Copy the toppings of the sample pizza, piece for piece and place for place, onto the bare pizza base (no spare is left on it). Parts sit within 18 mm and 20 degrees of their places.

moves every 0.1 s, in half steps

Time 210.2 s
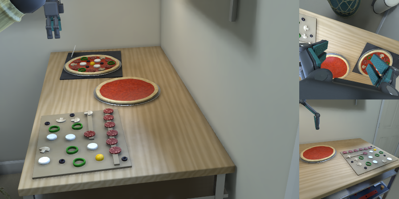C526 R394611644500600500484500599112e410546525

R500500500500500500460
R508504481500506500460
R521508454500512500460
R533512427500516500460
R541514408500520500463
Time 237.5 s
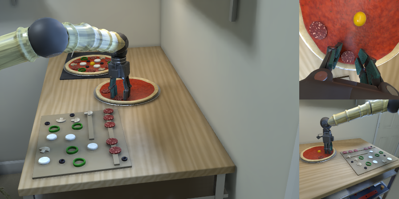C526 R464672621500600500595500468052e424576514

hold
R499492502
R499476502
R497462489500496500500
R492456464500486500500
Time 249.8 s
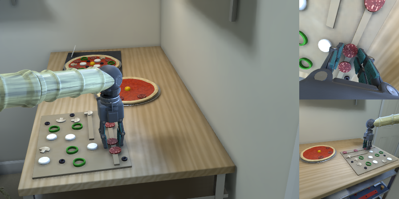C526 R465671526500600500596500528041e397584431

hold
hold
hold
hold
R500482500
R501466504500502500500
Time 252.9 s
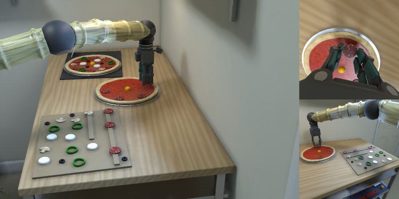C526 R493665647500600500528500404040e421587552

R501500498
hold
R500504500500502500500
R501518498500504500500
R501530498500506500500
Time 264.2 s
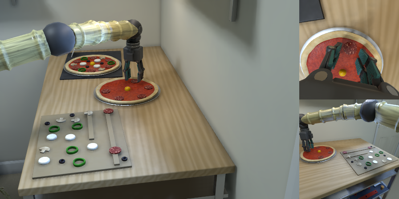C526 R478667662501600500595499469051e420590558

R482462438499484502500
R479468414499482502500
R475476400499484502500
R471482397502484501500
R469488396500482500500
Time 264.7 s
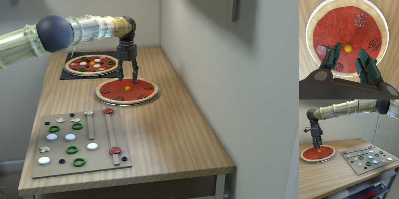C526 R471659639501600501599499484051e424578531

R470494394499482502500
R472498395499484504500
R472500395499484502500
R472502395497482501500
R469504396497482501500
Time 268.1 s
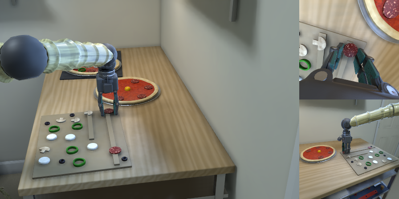C526 R456671583500600500598500519041e419578475

hold
R499484502
R498468506500498500500
R499460523500492500500
R498462546500486500500
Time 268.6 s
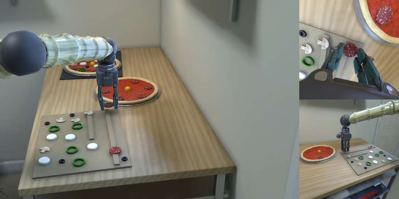C526 R456665587500600500597500523040e419575476

R499472571500484500500
R499478590500484500500
R499484596500484500500
R499488598500482500500
R499492598500482500500
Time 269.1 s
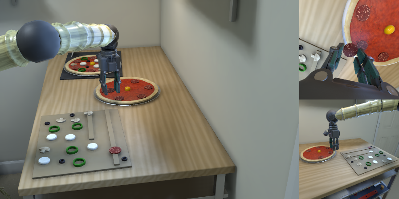C526 R456660611499600500592501539040e423574497

R501496597501484498500
R501500597503484499500
R499502598502482501500
R499506596500482500500
R499508596501484498500
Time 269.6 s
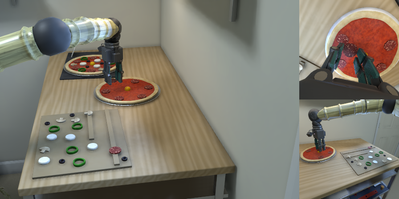C526 R456660638499600499585501553040e425578523

R499512596501484498500
R501518592501484498500
R501522571503484499500
R500524548503484499500
R502514521501490498500
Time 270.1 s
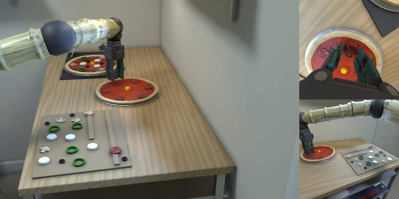C526 R456665658499600500576501565040e423585544

hold
hold
hold
R501516498
R503530499
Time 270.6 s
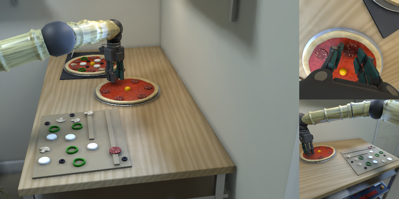C526 R456668658500600499575500566040e423586545

R502532501
R500522500
hold
hold
hold
R500500500
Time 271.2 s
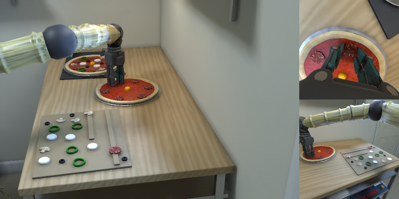C526 R456672658500600500575500566040e424589545

R500500500500500500507
hold
hold
hold
R500498500
R500484500
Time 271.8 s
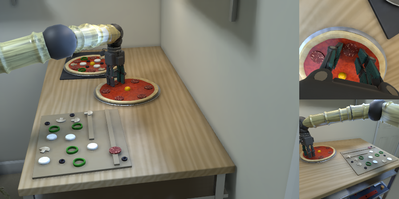C526 R456672658500600500575500566048e424589545

R497468495
R492462472500502500500
R486464445500504500500
R479472420502506501500
R476478402500506500500
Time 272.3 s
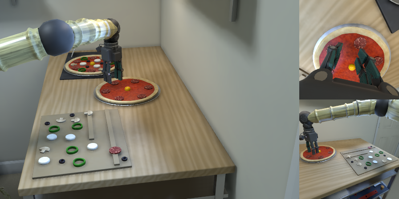C526 R453663647500600500577499563048e424581533

R472484395499506502500
R472488395499506502500
R473492393499506502500
R473492393499506502500
R473494393497506501500
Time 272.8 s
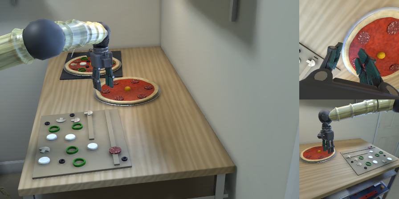C526 R446660618501600501581499559048e423574502

R471496392497506501500
R471498392499508502500
R473500393499508502500
R473500393497506501500
R473502393497506501500
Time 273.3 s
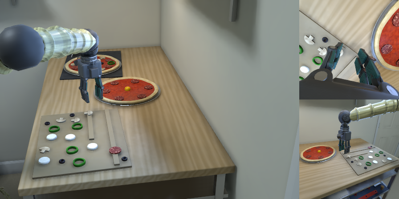C526 R438659588501600501584499554047e416571474

R471504392499506502500e461510396
R473504393499506502500e457514397
R473508393497506501500e454514400
R472510395497506501500
R472512395497506501500
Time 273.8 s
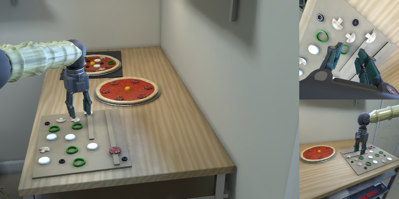C526 R430661559500600501587499549048e404574445

R473516397497506501500
R478520416499506502500
R484520443500506500500
R492514472
R498504493
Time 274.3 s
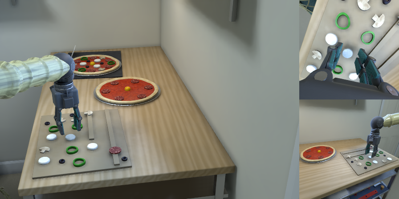C526 R425665539500600501590499544048e392580427

R502500501497500501500
hold
R500502500
R497520501500502500500
R497536503500504500500
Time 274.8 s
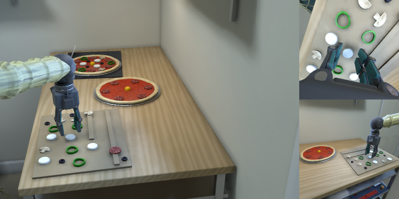C526 R425667539500600500590500544047e392580428

R499536502e510520503
R500524500
R500510500
hold
hold
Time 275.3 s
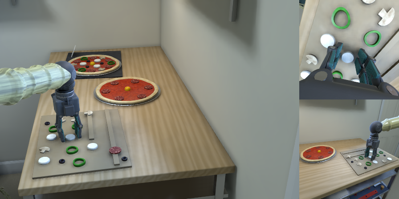C526 R425673539500600500590500543047e394583428

R497502501500500500484
hold
hold
hold
R500494500
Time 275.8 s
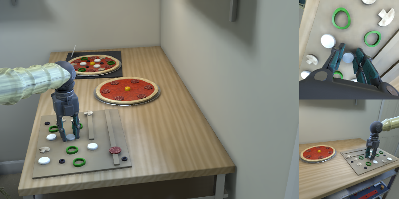C526 R424673540500600500590500543034e393583428

R500478500
R504464514
R512462537
R518466562
R524472585
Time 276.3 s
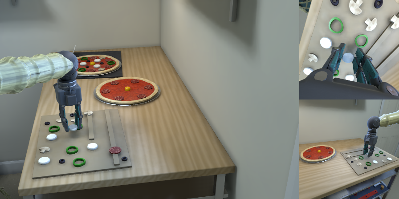C526 R427665547500600500590500543034e397577434

R527478594
R529486597e553484592
R528488599e549492591
R529490597
R529492597
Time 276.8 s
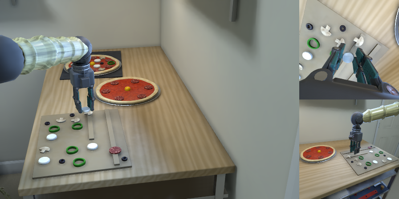C526 R435660573499600500590501543034e411572460

R528494599
R530498599
R530498599501498498500
R530498599
R529500597
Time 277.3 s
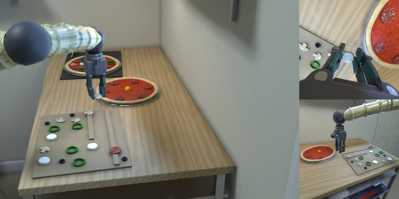C526 R443659601500600499590501543034e420571487

R529502597
R530504597
R530506597
R530506597
R529510595
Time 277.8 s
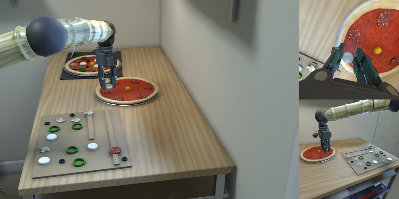C526 R452661628499600499590501543034e424575515

R529516595503498499500
R526518584
R520520563
R513516538
R506508514
